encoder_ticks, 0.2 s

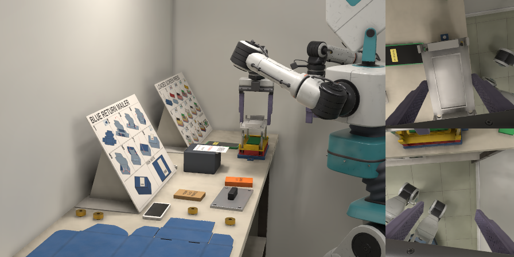R joints 101 35 -79 118 -74 101 -117, 350 -111 149, 0 0 -100, 39 -92 0, 110. L joints 113 14 -106 77 114 -85 5, 504 48 129, 0 0 -100, -81 -58 0, 93. Torso joints 268. Base. Camera -861 1591 561, 73 -65 -22, -66 -75 1
3193,2444,1153,3393,1210,3196,717,110,3329,2204,838,2924,3345,1079,2099,93,268,0,0,2048

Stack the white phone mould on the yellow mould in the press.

3193,2444,1153,3393,1210,3196,717,110,3326,2207,838,2928,3341,1082,2095,87,268,0,0,2048
